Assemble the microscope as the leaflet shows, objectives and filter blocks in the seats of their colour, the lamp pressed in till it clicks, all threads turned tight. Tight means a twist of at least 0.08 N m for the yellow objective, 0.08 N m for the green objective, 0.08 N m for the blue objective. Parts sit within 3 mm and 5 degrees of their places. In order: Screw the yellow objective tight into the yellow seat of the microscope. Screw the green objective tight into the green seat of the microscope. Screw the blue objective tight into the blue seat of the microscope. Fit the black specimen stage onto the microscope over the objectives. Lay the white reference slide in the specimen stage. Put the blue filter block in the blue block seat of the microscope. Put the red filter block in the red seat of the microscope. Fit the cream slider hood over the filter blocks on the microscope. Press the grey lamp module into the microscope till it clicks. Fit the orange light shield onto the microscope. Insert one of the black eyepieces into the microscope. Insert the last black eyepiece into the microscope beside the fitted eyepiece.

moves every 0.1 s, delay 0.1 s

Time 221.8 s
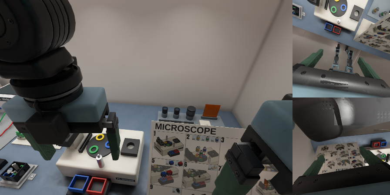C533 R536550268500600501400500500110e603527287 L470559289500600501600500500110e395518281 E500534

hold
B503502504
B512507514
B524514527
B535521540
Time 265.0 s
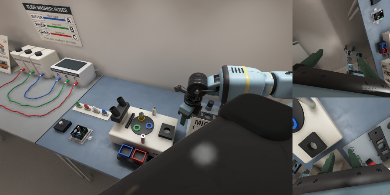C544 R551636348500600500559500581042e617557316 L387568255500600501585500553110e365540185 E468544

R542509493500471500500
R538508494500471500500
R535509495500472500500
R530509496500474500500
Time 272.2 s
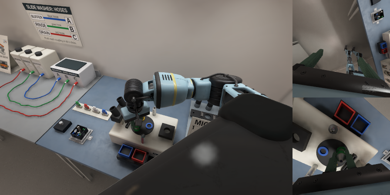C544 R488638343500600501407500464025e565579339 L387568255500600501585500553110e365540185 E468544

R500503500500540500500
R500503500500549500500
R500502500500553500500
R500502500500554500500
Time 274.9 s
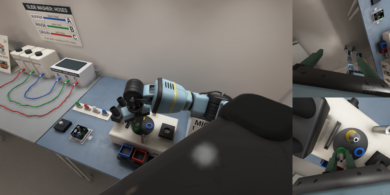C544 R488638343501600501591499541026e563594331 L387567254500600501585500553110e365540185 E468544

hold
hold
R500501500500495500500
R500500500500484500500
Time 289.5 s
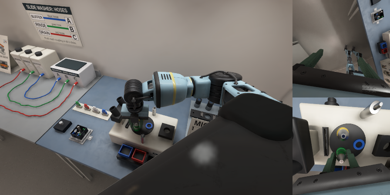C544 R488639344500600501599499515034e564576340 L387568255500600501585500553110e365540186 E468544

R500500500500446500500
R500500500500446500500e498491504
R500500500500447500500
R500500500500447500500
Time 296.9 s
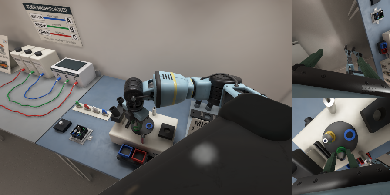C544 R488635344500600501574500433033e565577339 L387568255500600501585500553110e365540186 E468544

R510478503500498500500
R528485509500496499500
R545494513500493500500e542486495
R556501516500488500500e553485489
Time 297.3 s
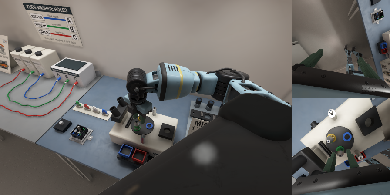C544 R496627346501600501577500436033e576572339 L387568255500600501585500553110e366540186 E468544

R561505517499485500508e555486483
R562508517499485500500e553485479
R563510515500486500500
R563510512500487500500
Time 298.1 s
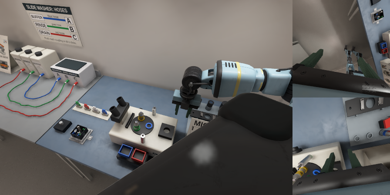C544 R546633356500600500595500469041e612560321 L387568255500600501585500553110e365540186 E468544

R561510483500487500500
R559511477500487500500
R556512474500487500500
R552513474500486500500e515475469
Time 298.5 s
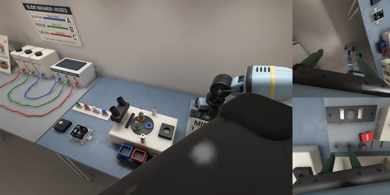C544 R576639347500600500600500491041e627544302 L387568255500600501585500553110e365540186 E468544

R543514478500489500500e510484476
R531515485500494500500
R519513492
R508511497500499500500
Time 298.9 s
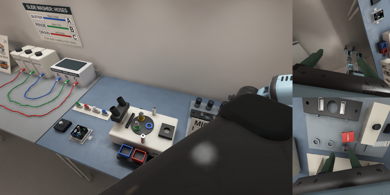C544 R592644339500600500600500504041e630539295 L387568255500600501585500553110e365540186 E468544

R501508499
R499505500
hold
R500501500
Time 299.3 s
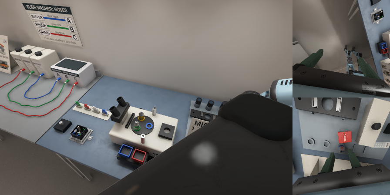C544 R594648338500600500600500505041e630540296 L387568255500600501585500553110e365540186 E468544

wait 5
R500501500
hold
hold
hold
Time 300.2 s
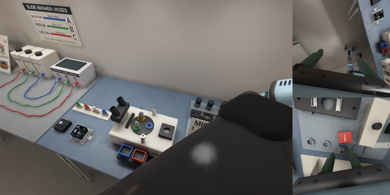C544 R594648338500600500600500505041e630540296 L387568255500600501585500553110e365540186 E468544

R501508500
R501517499
R501523499
R500523500
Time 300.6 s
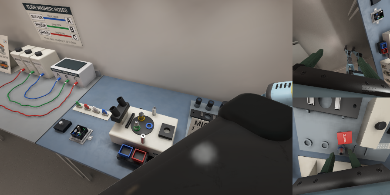C544 R595654338500600500600500505041e629543299 L387568255500600501585500553110e365540186 E468544

R500519500
R500513500500500500460
R500507500
hold
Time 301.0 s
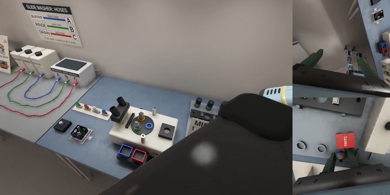C544 R594660338500600500600500505025e627546302 L387568255500600501585500553110e365540186 E468544

hold
R500500500
R500494500
R498487501
R487481505500498500500
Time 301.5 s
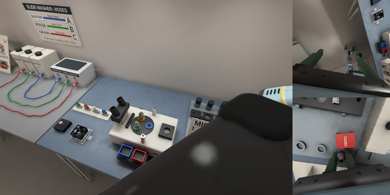C544 R594659338500600500600500505025e628545301 L387568255500600501585500553110e365540185 E468544

R473477509500496500500
R460477513500492500500
R452479517500488500500
R448480518500487500500
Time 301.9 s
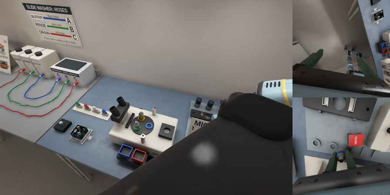C544 R581649343500600500599500514025e626548304 L387568255500600501585500553110e365540186 E468544

R447481516500489500500
R446482513500490500500
R445483511500489500500
R445483507500489500500
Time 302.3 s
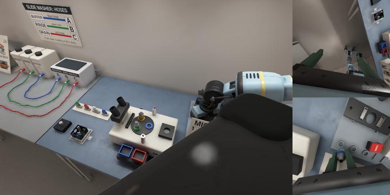C544 R558641349500600500595500530025e618557315 L387568255500600501585500553110e365540186 E468544

R445483503500489500500e470517528
R444483500500489501500e467514528
R444483497500489501500e463513528
R445486494500488500500
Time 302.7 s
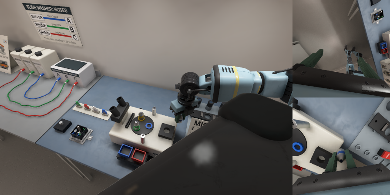C544 R534634350500600500589500546025e603564328 L387568255500600501585500553110e365540186 E468544

R445486493501488500500
R448490493501488500500
R454497494500489500500
R467506495500493500500
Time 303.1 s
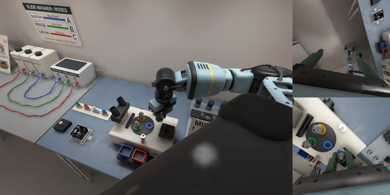C544 R511629347500600501579499561025e585569337 L387567254500600501585500553110e365540185 E468544

R480512497500497501500
R491513499
R497510500
R500506500
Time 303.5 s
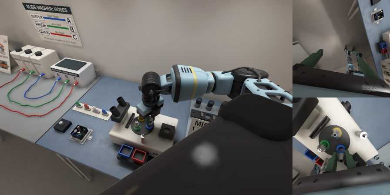C544 R503633346500600500576500565025e579572338 L387567254500600501585500553110e365540185 E468544

R501504500
hold
hold
hold
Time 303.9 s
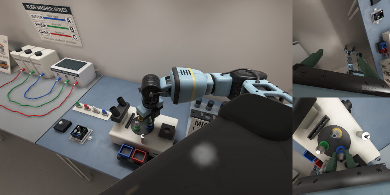C544 R503635346500600500576500565025e580573337 L387567254500600501585500553110e365540185 E468544

R500501499500500499500
R500503499
R500505499500500499500
R500505499
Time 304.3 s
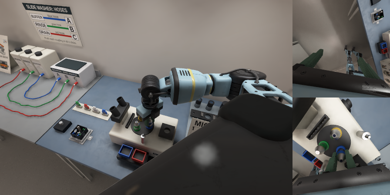C544 R503636346501600500576499565025e579573337 L387567254500600501585500553110e365540185 E468544

R500504500
R500504500
R500504500
hold
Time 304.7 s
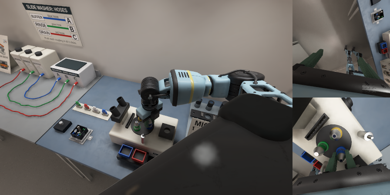C544 R503638346501600500576499565025e579574337 L387567254500600501585500553110e366540186 E468544

hold
R500500500
hold
hold
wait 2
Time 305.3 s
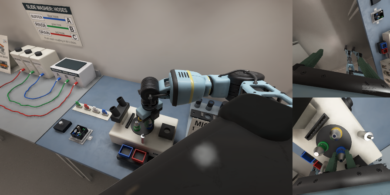C544 R503637346501600500576499565025e579574337 L387567254500600501585500553110e365540185 E468544

R500501500500512500500
R501502500500527500500
R501503500500539500500
R501503500501548499500
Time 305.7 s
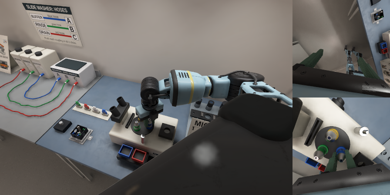C544 R503638346501600500594499535025e579575337 L387567255500600501585500553110e365540186 E468544

R501503500501552499500
R501503500501553500500
R501503500501553499500e500505498
R501503500500553499500
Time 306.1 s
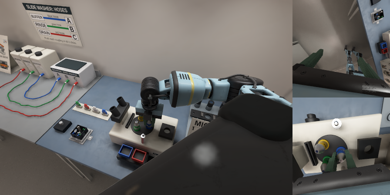C544 R503638346501600500591500459025e579578336 L387568255500600501585500553110e365540186 E468544

R501503500500554499500
R501502500500552499500
R501502500500544499500
R501503500500532499510
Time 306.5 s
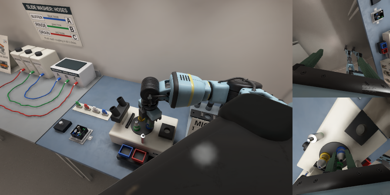C544 R503638346500600500541500409025e579581335 L387568255500600501585500553110e365540186 E468544

R501503500500506499509
R501502500500481499500
R500500500500463500500e499492504
R500500500500454500500
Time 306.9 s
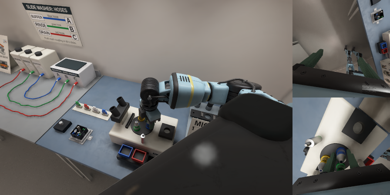C544 R503638346501600500556500417034e579580335 L387567254500600501585500553110e365540185 E468544

R500500500500450500500
R500500500499449500500
R500500500499449500500
R500500500500449500500
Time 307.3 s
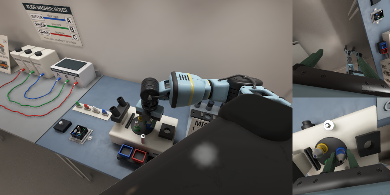C544 R503638346501600500598499478034e579578336 L387567254500600501585500553110e365540185 E468544

R500500500500448500500
R500500500500448500500e500491503
R500500500499449500500
R500500500499449500500
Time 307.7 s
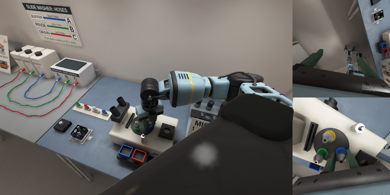C544 R503638346501600501590498544034e578576337 L387567254500600501585500553110e365540185 E468544

R500500500499449500500
R500500500500449501500
R500500500500449501500
R501500500500449500500
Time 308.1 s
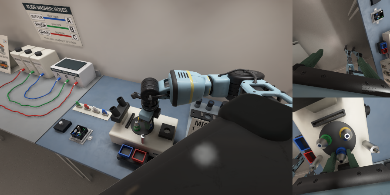C544 R503638346501600501525499597034e579573338 L387567254500600501585500553110e365540185 E468544

R500500500499449500500
R500500500499448500500e498492503
R500500500500448500500
R500500500500449500500
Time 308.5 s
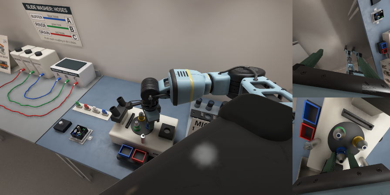C544 R503638346501600500459500591034e578571338 L387567254500600501585500553110e365540185 E468544

R500500500499449500500
R500500500499449500500
R500500500500449500500
R500500500500450500500
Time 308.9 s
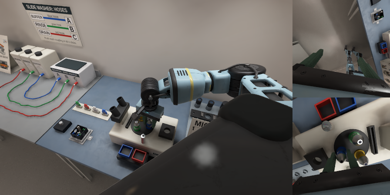C544 R503638346501600500407501538034e578569339 L387567254500600501585500553110e365540185 E468544

R500500500499457500500
R500500500499470500483e499494501
R500500500500494500500
R500500500501519500500
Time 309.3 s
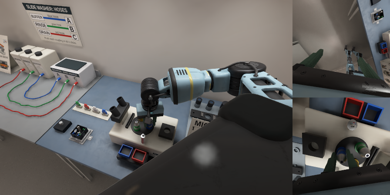C544 R503638346501600500401501488025e577567340 L387567255500600501585500553110e365540185 E468544

R501500500500538499500
R501500500500547499500
R501500500501551499500
R501500500501552499500
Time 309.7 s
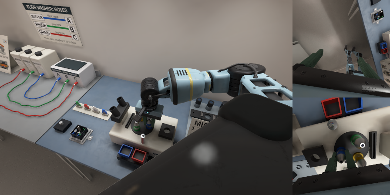C544 R503638346501600500409501541025e578569339 L387568255500600501585500553110e365540186 E468544

R501500500501551499500
R501500500500551499500e500502500
R501500500500551499500
R501500500501551499500
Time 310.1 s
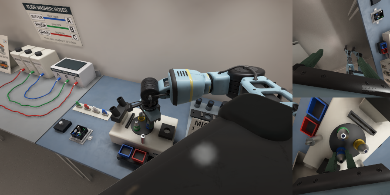C544 R503638346501600500472500596025e578571338 L387568254500600501585500553110e365540185 E468544

R501500500501552499500
R501500500500552499500
R501500500500551500500
R501500500501551499500
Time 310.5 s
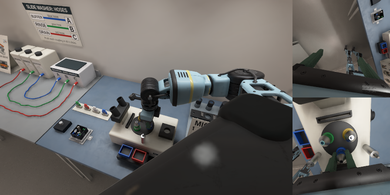C544 R503638346501600500538500593025e578573338 L387567254500600501585500553110e366540185 E468544

R501500500501551499500e500503499
R501500500501551500500
R501500500501552499500
R501500500501552499500
